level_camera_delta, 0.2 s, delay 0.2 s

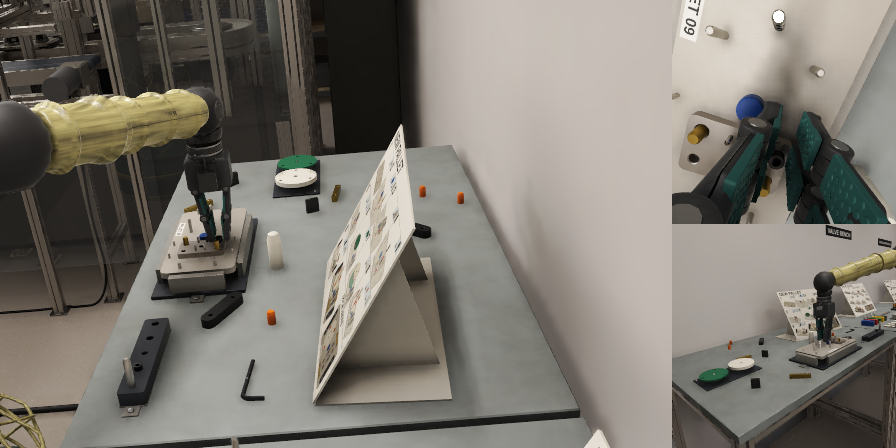R -274 599 1321, 1 100 1, 100 -1 8, 16. Base. Camera 672, -3 42 91, 100 8 0

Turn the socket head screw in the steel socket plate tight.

R505501499500534500484 B500500500
